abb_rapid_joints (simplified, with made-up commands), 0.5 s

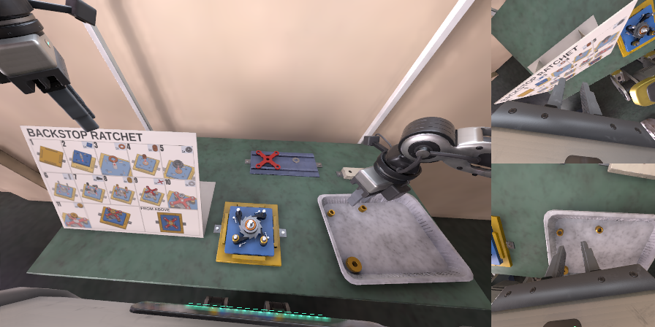R joints 90 71 -105 124 -98 77 33, 345 -282 108, 0 1 -100, 35 -93 -1, 30. L joints 138 69 -114 117 114 -102 -1, 345 304 331, 0 0 -100, -73 -68 0, 30. Torso joints 473. Base. Head 4 50. Camera 117 5 502, 64 4 -77, 7 -100 0
T_ROB_R: MoveAbsJ [89.5,71.4,-104.7,124.2,-98.4,77.3,32.9], v10, fine, tool0;
T_ROB_R: g_MoveTo 29.8;
T_ROB_L: MoveAbsJ [137.9,69.2,-113.9,116.7,113.8,-101.8,-0.6], v10, fine, tool0;
T_ROB_L: g_MoveTo 29.6;
Set_torso [473.4];
Set_base [0.0,0.0,0.0];
Set_head [3.9,50.0];

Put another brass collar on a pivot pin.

T_ROB_R: MoveAbsJ [87.9,74.0,-112.2,111.8,-100.0,67.7,19.1], v200, fine, tool0;
T_ROB_L: MoveAbsJ [138.1,69.1,-113.8,116.6,114.0,-102.1,-0.6], v10, fine, tool0;
Set_torso [471.6];
Set_head [3.7,50.0];
